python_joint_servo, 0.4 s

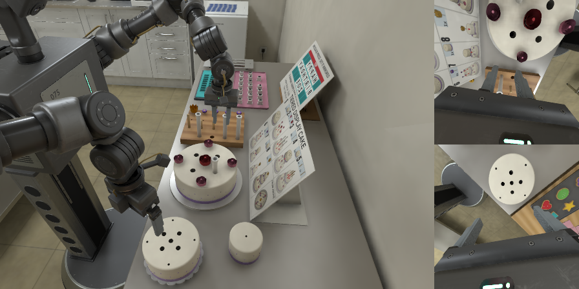R joints 131 40 -121 126 -70 23 -73, 432 -282 1044, 0 0 -100, 91 -42 0, 110. L joints 121 17 -122 95 -65 27 76, 552 165 1017, 0 0 -100, -100 0 0, 36. Torso joints 709. Base. Camera 670 -595 1579, -13 74 -66, 98 17 0
right.servo_j([2.291, 0.703, -2.109, 2.201, -1.224, 0.408, -1.282])
right.gripper.move(0.110)
left.servo_j([2.106, 0.293, -2.132, 1.662, -1.133, 0.472, 1.330])
left.gripper.move(0.036)
torso.move(0.709)
base.move(0.000, 0.000, 0.000)

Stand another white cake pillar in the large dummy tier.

right.servo_j([2.289, 0.702, -2.110, 2.200, -1.224, 0.405, -1.282])
left.servo_j([2.102, 0.505, -2.220, 1.718, -1.135, 0.402, 1.151])
torso.move(0.710)
base.move(0.000, 0.000, 0.001)
